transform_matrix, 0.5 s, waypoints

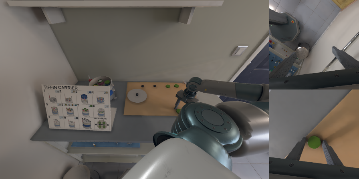R 158 -596 882, 0 0 -100, 99 -16 0, 60. L 197 554 1194, 0 0 -100, 0 100 0, 128. Base. Head -45 41. Camera 110 -59 1463, 53 -53 -66, -70 -71 0
right matrix: 0.161 0.987 0.000 0.158 0.987 -0.161 -0.001 -0.596 -0.001 0.000 -1.000 0.882; gripper: 0.060
left matrix: -1.000 -0.001 0.000 0.197 -0.001 1.000 -0.001 0.554 0.000 -0.001 -1.000 1.194; gripper: 0.128
base: 0.000 0.000 0.000
head: -0.778 0.722

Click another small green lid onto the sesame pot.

right matrix: 0.162 0.987 -0.004 0.159 0.987 -0.162 -0.004 -0.595 -0.004 -0.004 -1.000 0.882; gripper: 0.039
left matrix: -1.000 -0.001 -0.001 0.197 -0.001 1.000 -0.001 0.553 0.001 -0.001 -1.000 1.194
